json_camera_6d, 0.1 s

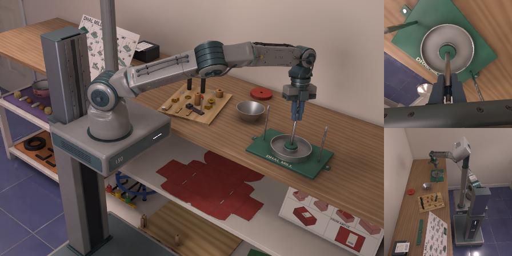R 383 -39 1528, 0 93 38, 98 -8 20, 11. Base. Camera 929, 4 -84 -53
{"arm": {"position": [0.383, -0.039, 1.528], "rotation": [-0.215, -0.368, 0.904, 0.977, -0.079, 0.200], "gripper": 0.011}, "base": [0.000, 0.000, 0.000]}

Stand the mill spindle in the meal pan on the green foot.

{"arm": {"position": [0.383, -0.035, 1.531], "rotation": [-0.216, -0.369, 0.904, 0.976, -0.079, 0.201], "gripper": 0.000}, "base": [0.000, 0.000, 0.000]}
